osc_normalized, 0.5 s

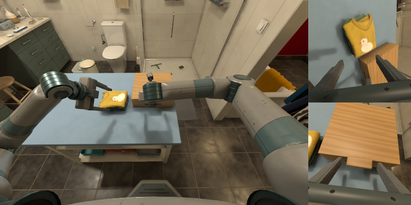R 594 6 109, 58 0 -82, 0 -100 0, 106. L 544 244 170, 50 -24 -83, 84 -8 53, 96. Base. Head 0 50. Camera 133 1 638, 64 0 -77, 0 -100 0

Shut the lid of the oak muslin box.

[-0.275, -0.174, 0.228, 0.003, -0.091, 0.003, -0.66, 0.000, 0.000, 0.000, 0.000, 0.000, 0.000, -0.50, 0.000, 0.000, 0.000, 0.000, 0.000]
